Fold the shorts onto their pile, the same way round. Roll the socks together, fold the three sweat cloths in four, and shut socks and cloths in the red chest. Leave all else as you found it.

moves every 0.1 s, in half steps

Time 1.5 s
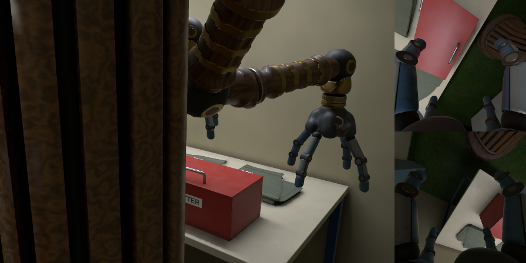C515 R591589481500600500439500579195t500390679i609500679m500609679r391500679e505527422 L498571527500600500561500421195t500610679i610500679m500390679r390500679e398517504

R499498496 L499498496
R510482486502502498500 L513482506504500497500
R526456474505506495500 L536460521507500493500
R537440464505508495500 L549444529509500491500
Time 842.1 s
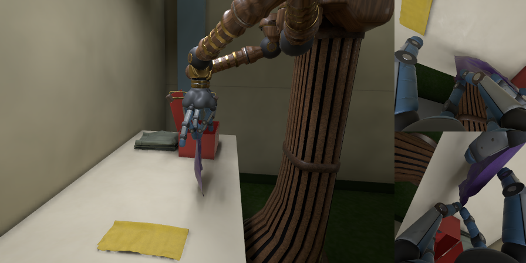C516 R506573526500600500404500529000t500492680i616500677m500510679r385500677e498515629 L502568474500600500412500547000t500512683i616500677m493501678r385500677e555453396

R523508500 L523506500
R504516501 L501514503
R490520503 L490520505
R486518503 L488520504
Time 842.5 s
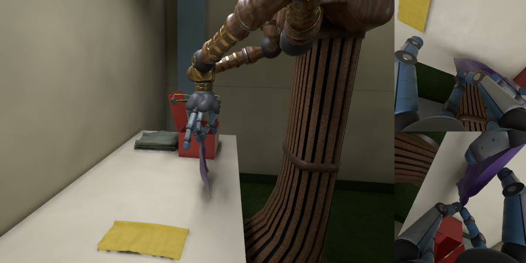C516 R508576526500600500404500529000t500492680i616500677m500510679r385500677e499517629 L503571474500600500412500547000t500512683i616500677m493501678r385500677e555455396

R482516504 L482516504
R477512505 L475512504
R475510506 L473510503
R473512505 L473510505
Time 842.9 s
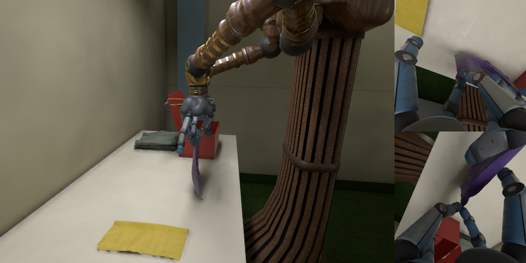C516 R502580526500600500404500529000t500492680i616500677m500510679r385500677e500518630 L498575474501600500412501547000t500512683i616500677m493501678r385500677e551459397

R471512504e499496504 L473510505
R470512506e498494506 L471512504
R470512506 L471512504
R473512505 L473512505
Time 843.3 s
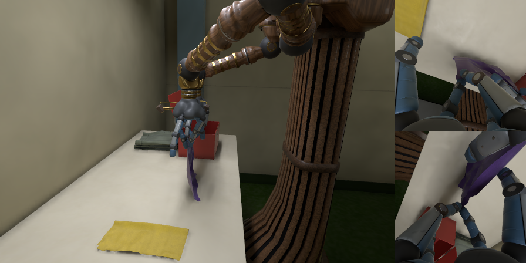C516 R495583527500600500404500529000t500492680i616500677m500510679r385500677e499517631 L491578475501600500412501547000t500512683i616500677m493501678r385500677e545462399

R473518503 L471518504
R473526505498500499500 L471526504498500499500
R471528504 L468530506497500497500
R471528504499500497500 L468530506497500497500
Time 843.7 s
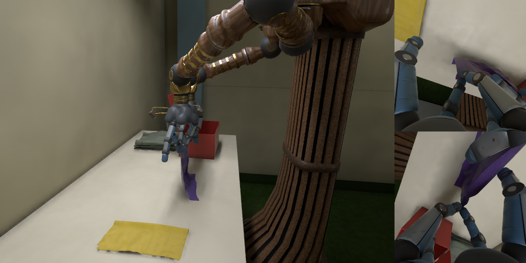C516 R489588527501600500404501529000t500492680i616500677m500510679r385500677e500519631 L484583475503600499412503547000t500512683i616500677m493501678r385500677e539466402

R473528505499500497500e501506496 L468530506497500497500
R473528505e501504496 L470528506
R471528504498500499500e502506494 L471528504499500497500
R473528505499500497500 L471528504497500497500
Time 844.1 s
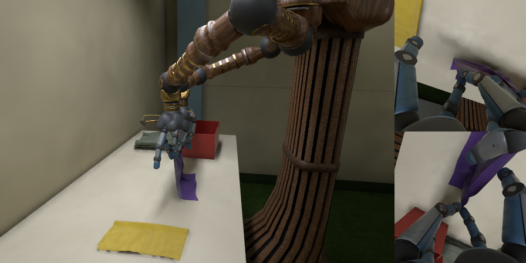C516 R482595528504600499404504529000t500492680i616500677m500510679r385500677e501521630 L476590476506600498412506547000t500512683i616500677m493501678r385500677e531472406

R471528504 L470530506497500497500
R471528504498500499500 L468530506497502497500
R473528505 L468530506
R473528505498500499500 L468530506498500499500
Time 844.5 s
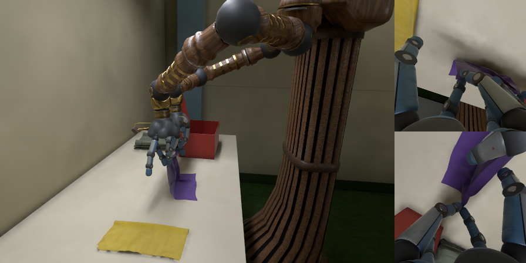C516 R475602528505600499404505529000t500492680i616500677m500510679r385500677e502523629 L469598477509600496412510547000t500512683i616500677m493501678r385500677e524477411

R473528505499500497500 L469528504497500497500
R470528506499502497500 L471528504497500497500
R471528504e500502483 L470530506496500499500
R473528505498500499500 L468530506497500497500
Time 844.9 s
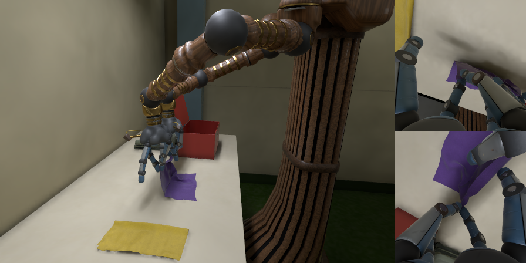C516 R468609529508600498405508530000t500492680i616500677m500510679r385500677e502525626 L462605477512599494412513547000t500512683i616500677m493501678r385500677e517483417

R473524505499500497500 L469528504497500497500
R473524503497500497500 L469526504497500497500
R475522504497500497500 L468526506498500495500
R475522506499500497500 L468526506496500494500
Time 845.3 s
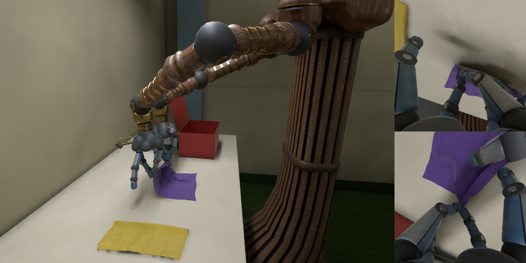C516 R462614530511599497405511529000t500492680i616500677m500510679r385500677e503526623 L454612478516598492413518546000t500512683i616500677m493501678r385500677e511489424

R475522506499500497500 L470526506496500494500
R475524504499500497500 L470528506496500494500
R475524504499500497500 L468528506495500496500
R473522505497500497500 L468526506495502496500
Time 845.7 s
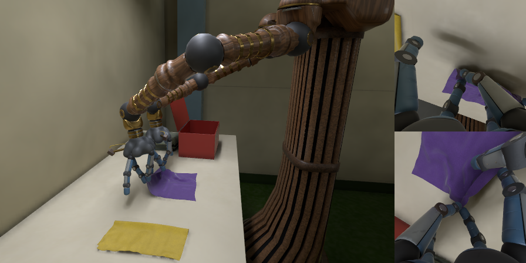C516 R456620530514599496405515529000t500491680i616500677m500510679r385500677e503527617 L447618479521597489414524545000t500512683i616500677m492501678r385500677e505495433

R473522505497500497500 L469526504496502494500
R475522504499500497500 L468528506496500494500
R475522504499500497500 L468526506495500496500
R477522505 L470524506497500497500
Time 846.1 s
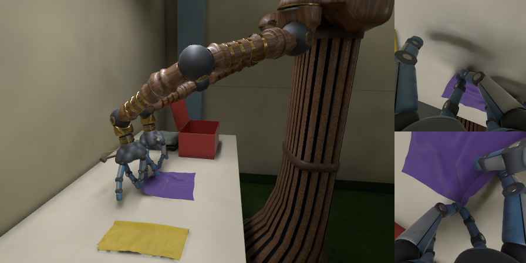C516 R449626531518598495406518529000t500491680i616500677m500510679r385500677e504528610 L440625479526596487416530545000t500512683i616500677m492502678r385500677e499502444

R488512504 L483514505
hold
R504496501
R506496502500500500500
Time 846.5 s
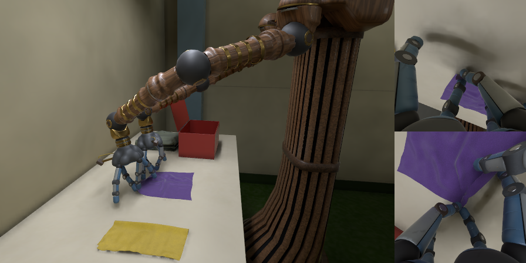C516 R447627531518598495406518529000t500491680i616500677m500510679r385500677e504528608 L437627479527595486416531544000t500512683i616500677m492502678r385500677e498504448

R504498501
hold
hold
hold
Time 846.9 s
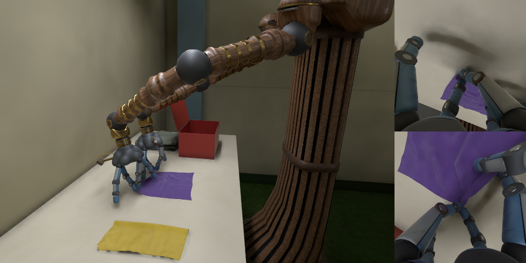C516 R447628531518598495406519529000t500491680i616500677m500510679r385500677e504528607 L437627479527595486416530544000t500512683i616500677m492502678r385500677e498504448

L502496501
hold
L502498501
hold
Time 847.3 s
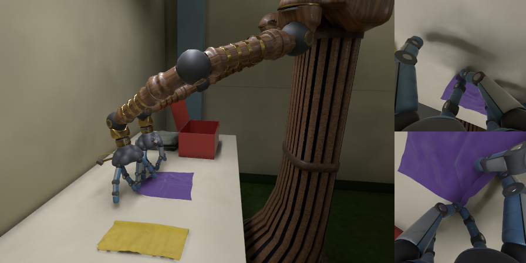C516 R447627531518598495406519529000t500491680i616500677m500510679r385500677e504528608 L437627479527595486416530544000t500512683i616500677m492502678r385500677e498504448

hold
hold
Re494486487
Re488472487
Re486466486
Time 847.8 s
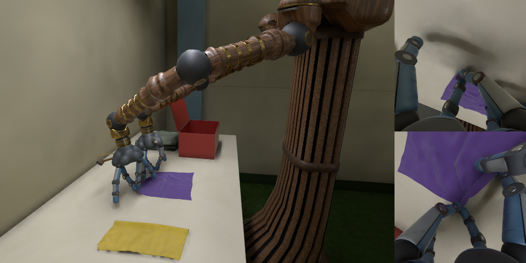C516 R447628531518598495406519529000t500491680i616500677m500510679r385500677e503525608 L437627479527595486416530544000t500512683i616500677m492502678r385500677e498504448

Re487468483
R502496501e490468481
Re490470480
Re492472480
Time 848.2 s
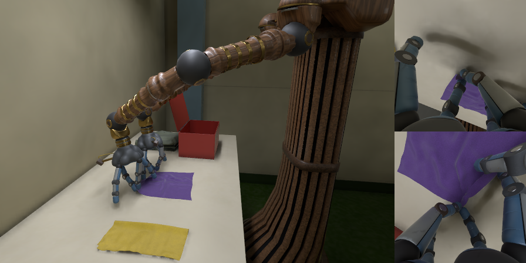C516 R447628531518598495406518529000t500491680i616500677m500510679r385500677e500517606 L437627479527595486416530544000t500512683i616500677m492502678r385500677e498504448

Re493472478
Re494472475
Re496474475
Re497476473
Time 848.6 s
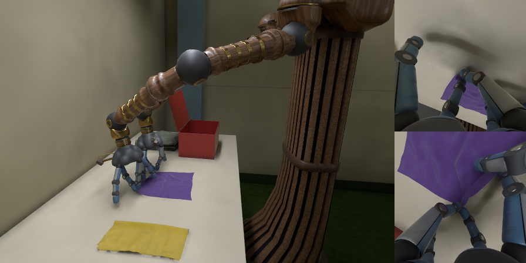C516 R447628531518598495406518529000t500491680i616500677m500510679r385500677e497510604 L437627479527595486416530544000t500512683i616500677m492502678r385500677e498504448

Re498478470
Re500480470
Rt500523485m500469478r499500500e501486473 Lt500472483m505529479r499500500
R499498504t500513490i509500495m500480486r491500496 L499496502t500483490i509500496m506513492r491500496
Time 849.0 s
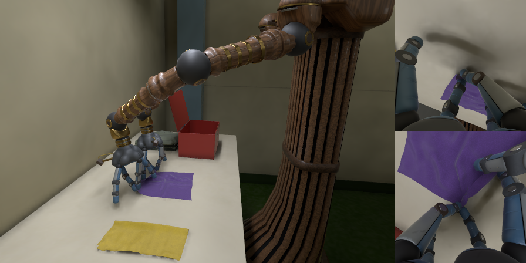C516 R447628531518598495406519529000t500491680i616500677m500510679r384500677e496503600 L437627479527595486416530544000t500512683i616500677m492502678r385500677e498504448

R494498504t500493499i521500488m500500495r480500489 L495494502t500499494i517500491m504491498r477500488
R490500503t500485500i520500488m500513499 L490494503t500508497i527500483m504475501r478500487
R486500503t500483501i516500489m500516501r484500489 L489494502t500513498i522500484m509472500r484500489
R477500505t500487500i513500489m500516503r485500489 L482492502t500514498i514500489m510471500r493500494
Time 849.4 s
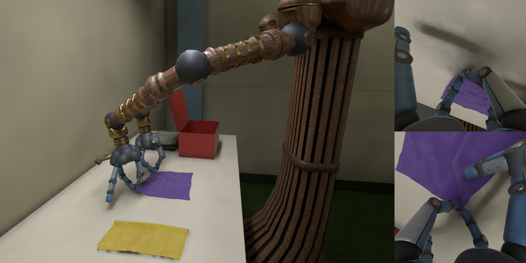C516 R444628531518598495406519528019t500479679i636500666m500518677r365500666e497505598 L435626479527595486416530545014t500519679i640500663m496486677r364500666e497505449

R468498506t500496499i510500492m500507502 L477490505t500507499i506500495m504487501r493500494
R464494504 L475486506t500501499m500497501
R464490506 L473480503498500499500i501500499m499503501
R470484506t500501500 L480480503t500498500r495500496
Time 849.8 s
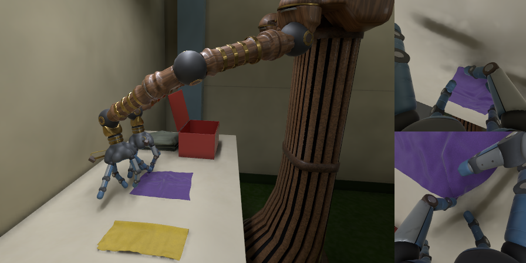C516 R435627532519598495406519528031t500475679i646500658m500525679r355500658e501512588 L429624480528595486416531544033t500526679i646500657m500473679r362500665e494505455

R483482507 L486480503
R489478507e536528434 L490480503i503500497r495500496
R495476507 L492482504r495500496
R500480506e507500492 L497490503r496500496
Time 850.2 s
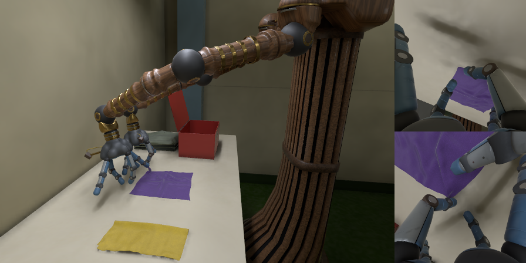C516 R430624532518598495406519528030t500475679i646500658m500525679r354500658e507516577 L425620480527595486416531544030t500525678i643500660m500475679r357500661e493503457

R505490508499500502500e497494508
Re503502503 Lr496500497
Lr497500497
Lr496500496
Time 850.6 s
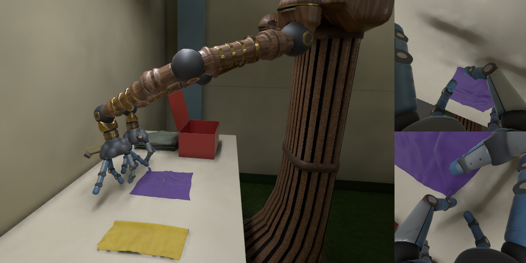C516 R430623532518598494406519528030t500475679i646500658m500525679r354500658e506516578 L425620480528595486416531544030t500525678i644500660m500475679r356500659e493503457

Lr498500498
Lr499500499
R512494507
hold
R514494507e507510488
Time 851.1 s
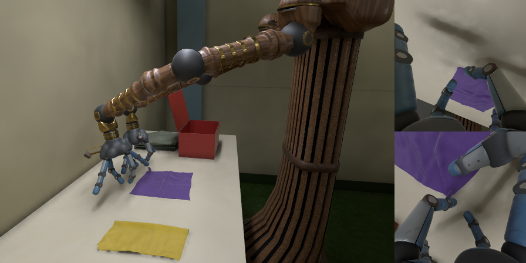C516 R430623532518598494406519528030t500475679i646500658m500525679r354500658e506516578 L425620480528595486416531544030t500525678i644500660m500475679r354500657e493503457

hold
R515494505500500500500
hold
hold
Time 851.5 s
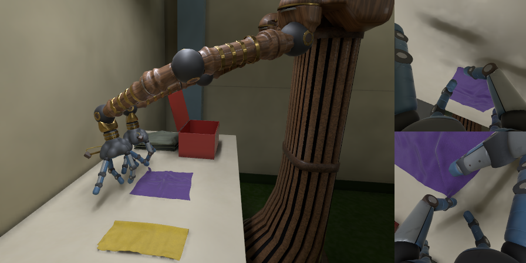C516 R430623532518598494406519528030t500475679i646500658m500525679r354500658e508517576 L425620480528595486416531544030t500525678i644500660m500475679r354500657e493503457

R512488502501500503500t500496500m500503500e476476536 L506490500501500503500t500504500m500496500
R518480502t500493500m500507500 L511484500502500505500t500507500m500493500
R521474507501502504500 L511482500502500505500
R521478506 L513482500502500505500
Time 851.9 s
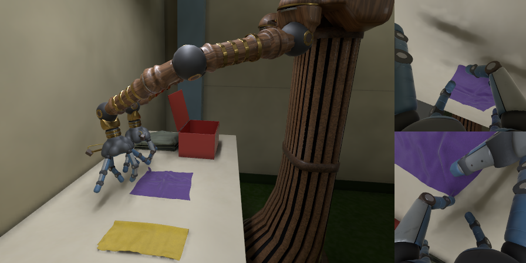C516 R432621532515599496406516529042t500469679i646500658m500531679r354500658e499507590 L427618480524596487415528545042t500531678i644500660m500469678r354500657e494501452

R518480502499500502500 L513482498502498505500
R516482502499500502500 L513484498
R516482502501500503500 L513482500503498503500
R525470502502500505500 L520470499505498508500
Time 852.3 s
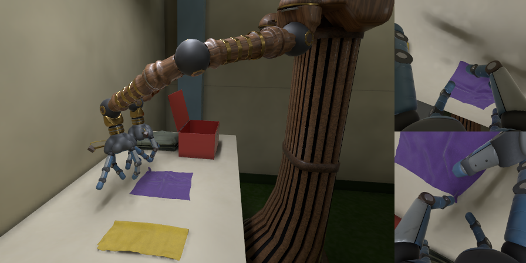C516 R435617532513599497405514529044t500468679i646500658m500532679r354500658e496500597 L429614480521597489414524544043t500532678i644500660m500468679r354500657e497497446

R538456501501502509500 L529456496506498513500
R542444500502502511500e485442548 L538448495507498515500e540468431
R544444501503502510500e490446533 L540448495509498516500
R542452500502502507500 L541458493508496513500
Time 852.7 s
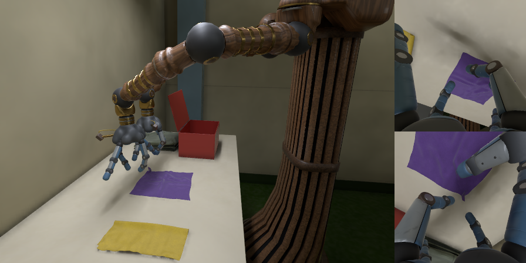C516 R444606532505600499405505531044t500468679i646500658m500532679r354500658e492485608 L436604478509599494411511544044t500532678i644500660m500468679r354500657e506488430

R542464500502502505500 L543472492505494508500
R540472502501502503500 L544478495506494506500
R540474502501502503500 L546480495506496506500
R539472503501502503500 L547480494504496508500
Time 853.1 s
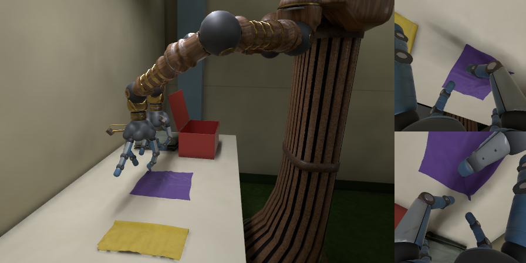C516 R452600532501600500406501533044t500468679i646500658m500532679r354500658e492475612 L446599477503600498409503541044t500532678i644500660m500468679r354500657e515482419

R540472502501504503500 L549480494504496508500
R529480502 L535484498
L515492499
hold
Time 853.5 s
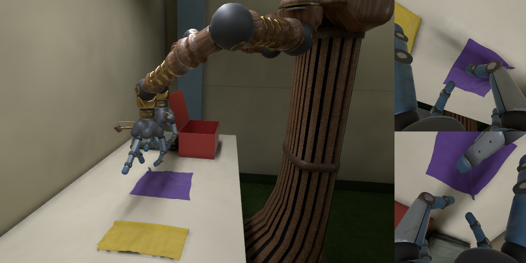C516 R457597532500600500406500534044t500468679i646500658m500532679r354500658e492469613 L451597476500600500408500539044t500532678i644500660m500468679r354500657e521479413

R501500503500500500500
hold
hold
hold
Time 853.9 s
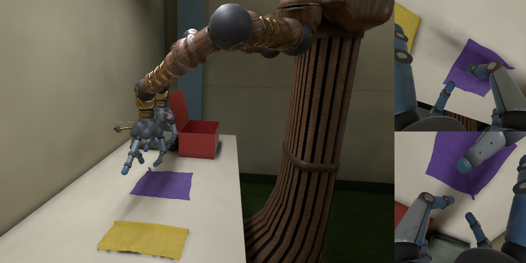C516 R457597532500600500406500534044t500468679i646500658m500532679r354500658e492469613 L451597476500600500408500539044t500532678i644500660m500468679r354500657e521480413

hold
R500500500
R496500499
R496500499
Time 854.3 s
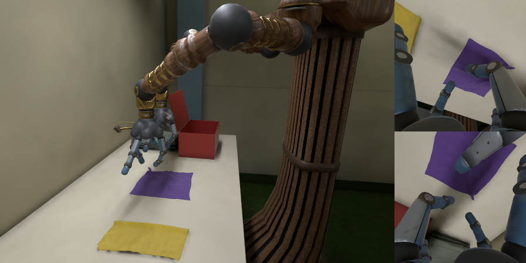C516 R456597532500600500406500534044t500468679i646500658m500532679r354500658e492470613 L451597476500600500408500539044t500532678i644500660m500468679r354500657e521480413

hold
R504498501
hold
hold
